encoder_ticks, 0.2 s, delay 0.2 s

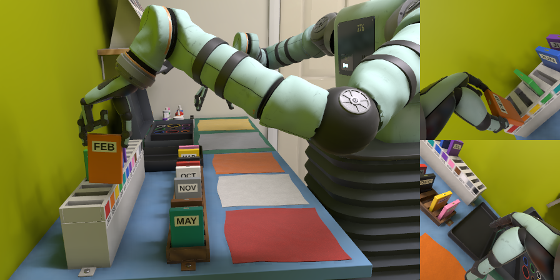R joints 44 67 -37 138 80 -108 104, 415 -215 179, 0 0 -100, 100 0 0, 81, tips 13 -10 103, 18 89 104, 3 90 105. L joints 52 40 -18 87 64 -98 56, 631 260 206, 9 0 -100, -100 0 -9, 34, tips 13 -7 104, 13 -69 105, 5 -38 52. Torso joints 280. Base. Camera 481 829 345, -4 -97 -25, -100 5 -3
2545,2810,1625,3614,2958,817,3231,81,13,-10,103,18,89,104,3,90,105,2642,2499,1848,3042,2775,936,2690,34,13,-7,104,13,-69,105,5,-38,52,280,0,0,2048

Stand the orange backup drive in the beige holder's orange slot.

2545,2810,1626,3614,2958,817,3231,81,13,-10,103,18,89,104,3,90,105,2680,2477,1835,2954,2738,999,2635,19,14,-28,102,15,-48,102,5,-38,52,280,0,0,2048
